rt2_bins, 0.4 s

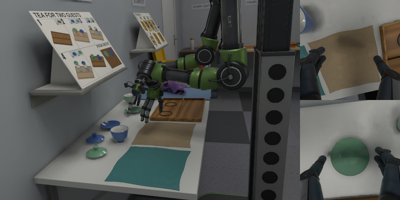R 581 -174 33, 34 -2 -94, -2 -100 2, 120, tips 0 -69 146, 12 68 147, -12 68 147. L 394 77 88, 16 -6 -99, -35 -94 0, 119, tips 0 69 146, 12 -68 147, -12 -68 147. Base. Camera 93 1190 511, 26 -92 -29, -97 -25 -7

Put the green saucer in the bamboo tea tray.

0 130 128 123 128 128 128 12 128 128 128 128 128 128 128 128 128 128 128 128 128 128 128 12 128 128 128 128 128 128 128 128 128 128 128 128
